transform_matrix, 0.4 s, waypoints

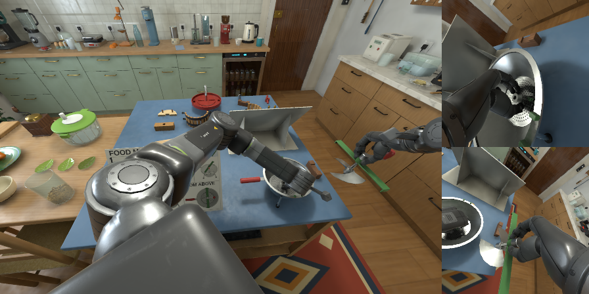R 617 53 1066, 0 0 -100, 69 73 0, 14, tips 16 33 124, 23 62 125, 6 62 125, -10 43 56, -22 42 51. L 508 201 838, -2 20 -98, -93 -36 -6, 29, tips 15 -23 124, 24 -68 125, 6 -68 125, -10 -41 65, -22 -39 59. Base. Head 52 45. Camera 29 65 1465, 44 56 -70, 79 -62 0
right matrix: -0.728 0.686 0.005 0.617 0.686 0.728 -0.001 0.053 -0.004 0.003 -1.000 1.066; gripper: 0.014; thumb: 0.016 0.033 0.124; index: 0.023 0.062 0.125; middle: 0.006 0.062 0.125; ring: -0.010 0.043 0.056; little: -0.022 0.042 0.051
left matrix: 0.366 -0.931 -0.018 0.508 -0.910 -0.362 0.204 0.201 -0.196 -0.058 -0.979 0.838; gripper: 0.029; thumb: 0.015 -0.023 0.124; index: 0.024 -0.068 0.125; middle: 0.006 -0.068 0.125; ring: -0.010 -0.041 0.065; little: -0.022 -0.039 0.059
base: 0.000 0.000 0.000
head: 0.907 0.782

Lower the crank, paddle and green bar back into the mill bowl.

right matrix: -0.728 0.686 0.006 0.617 0.686 0.728 -0.001 0.053 -0.005 0.003 -1.000 1.066; gripper: 0.000; thumb: 0.016 0.047 0.119; index: 0.022 0.057 0.124; middle: 0.006 0.054 0.121; little: -0.021 0.041 0.052
left matrix: 0.286 -0.958 -0.001 0.508 -0.938 -0.280 0.203 0.201 -0.194 -0.057 -0.979 0.867; gripper: 0.041; thumb: 0.016 -0.017 0.125; index: 0.024 -0.072 0.125; middle: 0.006 -0.072 0.125; ring: -0.010 -0.040 0.066; little: -0.021 -0.039 0.059
base: 0.000 0.000 -0.001
